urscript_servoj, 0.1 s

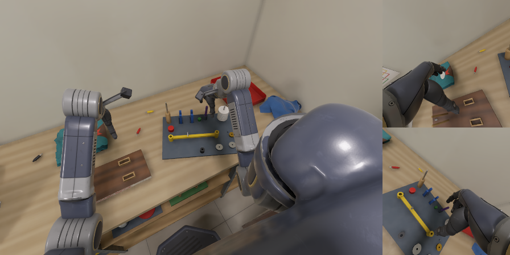R joints 55 25 -28 106 22 -91 -10, 466 -384 212, -1 0 -100, 99 -15 -1, 54, tips 15 0 125, 15 93 126, 6 44 74, -10 40 67, -21 39 60. L joints -19 45 -16 80 -9 -92 31, 571 -17 253, 0 0 -100, -100 0 0, 96, tips 15 12 123, 21 -106 124, 4 -106 125, -13 -107 122, -28 -104 102. Torso joints 686. Base. Camera 94 -45 739, 49 -34 -80, -57 -82 0
servoj([0.9647, 0.4305, -0.4915, 1.8425, 0.3776, -1.5831, -0.1707]) # right
rq_move(113) # right
set_thumb([0.015, 0.000, 0.125]) # right
set_index([0.015, 0.093, 0.126]) # right
set_middle([0.006, 0.044, 0.074]) # right
set_ring([-0.010, 0.040, 0.067]) # right
set_little([-0.021, 0.039, 0.060]) # right
servoj([-0.3346, 0.7812, -0.2734, 1.4037, -0.1490, -1.6134, 0.5367]) # left
rq_move(0) # left
set_thumb([0.015, 0.012, 0.123]) # left
set_index([0.021, -0.106, 0.124]) # left
set_middle([0.004, -0.106, 0.125]) # left
set_ring([-0.013, -0.107, 0.122]) # left
set_little([-0.028, -0.104, 0.102]) # left
set_torso([0.686])
set_base([0.000, 0.000, 0.0000])

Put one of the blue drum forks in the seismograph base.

servoj([0.8454, 0.4661, -0.5170, 1.7448, 0.2532, -1.4935, 0.0179]) # right
rq_move(145) # right
set_thumb([0.015, 0.009, 0.124]) # right
set_index([0.015, 0.086, 0.125]) # right
set_middle([0.006, 0.044, 0.075]) # right
set_ring([-0.010, 0.040, 0.066]) # right
set_base([0.000, 0.000, -0.0003])
